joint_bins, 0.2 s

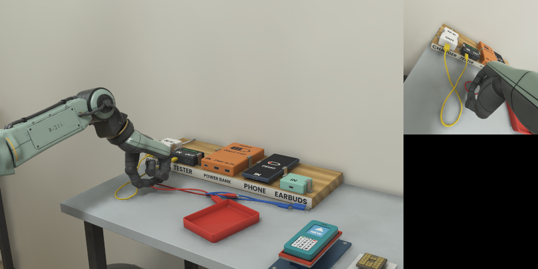R joints -21 2 97 -15 -64 25, 569 157 17, 0 0 -100, 100 -3 0, 0, tips 23 49 129, 25 64 131, 8 54 76, -14 51 67. Torso joints 728. Base. Camera 80 -916 543, 48 81 -32, 85 -52 -3

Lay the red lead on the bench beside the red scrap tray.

129 126 125 129 134 126 0 128 128 128 128 128 128 128 128 128 128 128 128 128 128 128 128
